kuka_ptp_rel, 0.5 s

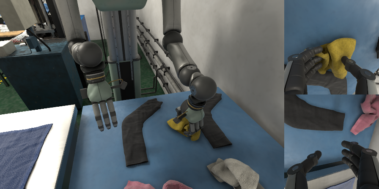R joints 1 2 -14 110 -9 -89 14, 525 -126 981, 37 6 -93, 92 14 37, 50, tips 0 -35 145, 23 32 146, 0 33 147, -23 33 146. L joints 19 -1 -8 71 12 -103 15, 525 194 878, -21 1 -98, -92 -34 20, 47, tips 0 33 145, 23 -31 147, 0 -31 146, -23 -31 146. Torso joints 935. Base. Camera 898 -68 1378, -77 15 -62, 21 98 -2

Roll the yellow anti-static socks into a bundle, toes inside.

R: PTP_REL {A1 -0.10, A2 0.05, A3 -0.05, A4 0.18, A5 0.01, A6 -0.03, A7 0.05}
R: GRIP(50.0)
L: PTP_REL {A1 -4.60, A2 1.07, A3 -1.02, A4 10.85, A5 0.68, A6 -0.44, A7 0.32}
L: GRIP(45.9)
